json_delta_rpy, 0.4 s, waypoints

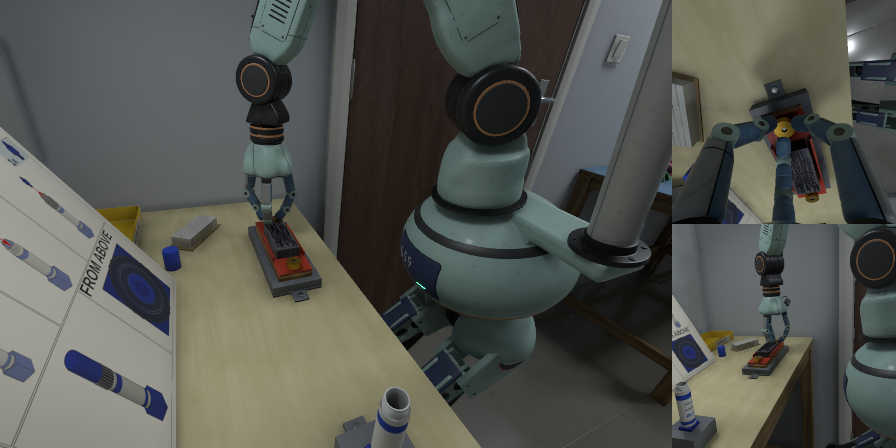R 311 -123 51, 0 1 -100, -76 65 1, 19, tips 0 -18 146, 15 9 146, -15 8 146. Base. Camera 360 469 337, -27 -85 -45, -96 27 7

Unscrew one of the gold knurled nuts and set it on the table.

{"arm": {"position": {"x": 0.0, "y": 0.0, "z": 3.4}, "rotation": {"roll": -0.2, "pitch": 0.0, "yaw": -11.6}, "grip": 0.17, "thumb": {"thumb_x": 0.0, "thumb_y": -2.2, "thumb_z": 0.2}, "index": {"index_x": 2.1, "index_y": 1.2, "index_z": 0.1}, "middle": {"middle_x": -2.1, "middle_y": 1.1, "middle_z": 0.1}}}
